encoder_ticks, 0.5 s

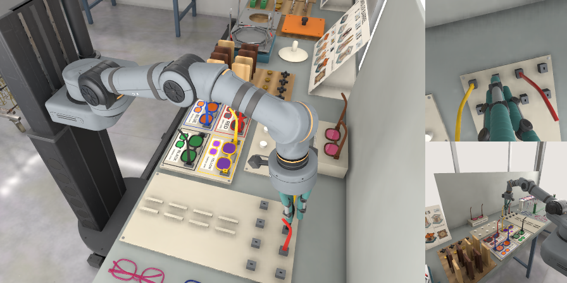R joints 35 -21 61 40 -21 81 -68, 733 -215 90, 19 0 -98, 49 -87 10, 16. Torso joints 729. Camera 657 -666 768, -20 67 -72, 96 28 0
2448,1809,2742,2501,1814,2971,1275,16,729

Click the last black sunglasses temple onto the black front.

2451,1804,2744,2505,1818,2960,1280,15,729
